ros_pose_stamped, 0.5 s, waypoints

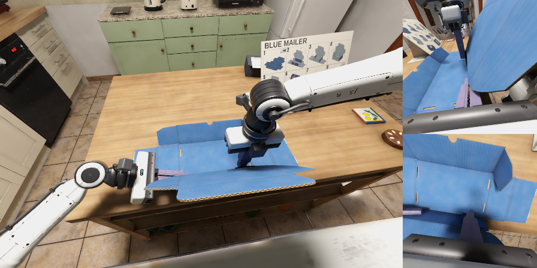R 357 -172 908, 1 -1 -100, -1 -100 1, 0. L 340 -13 893, -1 -90 -43, -100 2 -2, 2. Base. Head -9 52. Camera 144 -12 1359, 62 -9 -78, -15 -99 0
right_pose: {position: {x: 0.3571, y: -0.1721, z: 0.9082}, orientation: {x: 1.000, y: -0.003, z: 0.005, w: 0.003}}
right_gripper: {position: 0.0000}
left_pose: {position: {x: 0.3396, y: -0.0131, z: 0.8933}, orientation: {x: 0.589, y: -0.607, z: 0.379, w: 0.375}}
left_gripper: {position: 0.0025}
base: {forward: 0.0000, left: 0.0000, turn_left: 0.000}
head: {pan: -0.151, tilt: 0.900}

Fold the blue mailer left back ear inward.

right_pose: {position: {x: 0.3691, y: -0.2016, z: 0.9096}, orientation: {x: 1.000, y: -0.003, z: 0.001, w: 0.002}}
left_pose: {position: {x: 0.3411, y: -0.0135, z: 0.8906}, orientation: {x: 0.596, y: -0.599, z: 0.380, w: 0.377}}
left_gripper: {position: 0.0000}
base: {forward: 0.0000, left: 0.0001, turn_left: 0.000}
head: {pan: -0.151, tilt: 0.898}
